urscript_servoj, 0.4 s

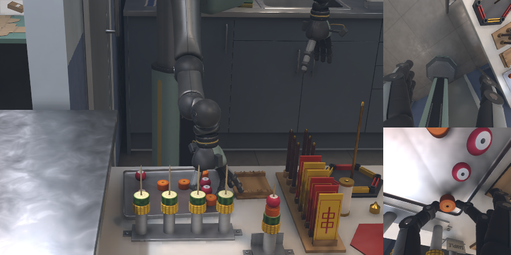R joints 17 17 51 71 -26 -88 -96, 460 -636 40, 13 -5 -99, 37 93 0, 28, tips 0 -23 145, 23 88 139, 0 23 146, -23 88 140. L joints 113 -2 -115 93 -63 21 -85, 481 -62 280, 0 0 -100, 0 -100 0, 126, tips 0 76 145, 23 -74 147, 0 -74 147, -23 -74 147. Torso joints 839. Base. Camera 1195 -1807 855, -52 75 -41, 82 57 2
servoj([0.3048, 0.2973, 0.8891, 1.2442, -0.4463, -1.5322, -1.6720]) # right
rq_move(199) # right
set_thumb([0.000, -0.023, 0.145]) # right
set_index([0.023, 0.088, 0.139]) # right
set_middle([0.000, 0.023, 0.146]) # right
set_ring([-0.023, 0.088, 0.140]) # right
servoj([1.9682, -0.0264, -2.0132, 1.6289, -1.0951, 0.3702, -1.4857]) # left
rq_move(0) # left
set_thumb([0.000, 0.076, 0.145]) # left
set_index([0.023, -0.074, 0.147]) # left
set_middle([0.000, -0.074, 0.147]) # left
set_ring([-0.023, -0.074, 0.147]) # left
set_torso([0.839])
set_base([0.000, 0.000, 0.0000])

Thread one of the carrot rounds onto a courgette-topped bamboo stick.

servoj([0.4071, 0.3618, 1.0032, 1.3010, -0.5098, -1.7178, -1.7364]) # right
rq_move(228) # right
set_thumb([0.000, -0.014, 0.143]) # right
set_index([0.023, 0.077, 0.145]) # right
set_middle([0.000, 0.010, 0.143]) # right
set_ring([-0.023, 0.078, 0.145]) # right
set_base([0.000, 0.000, -0.0001])
